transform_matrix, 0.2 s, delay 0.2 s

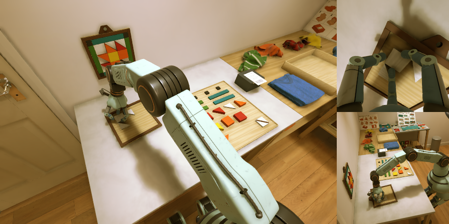R 607 204 34, -4 24 -97, 15 -96 -24, 42, tips 0 -25 145, 28 13 146, -28 13 146. Base. Camera 45 177 664, 58 -27 -77, -43 -90 0
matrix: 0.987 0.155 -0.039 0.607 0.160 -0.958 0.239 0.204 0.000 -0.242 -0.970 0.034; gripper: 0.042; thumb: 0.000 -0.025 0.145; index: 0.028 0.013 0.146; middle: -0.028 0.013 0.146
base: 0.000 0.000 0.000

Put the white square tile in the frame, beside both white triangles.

matrix: 0.987 0.155 -0.039 0.607 0.160 -0.958 0.239 0.206 0.000 -0.242 -0.970 0.035; gripper: 0.051; thumb: 0.000 -0.033 0.146; index: 0.030 0.017 0.146; middle: -0.029 0.017 0.146
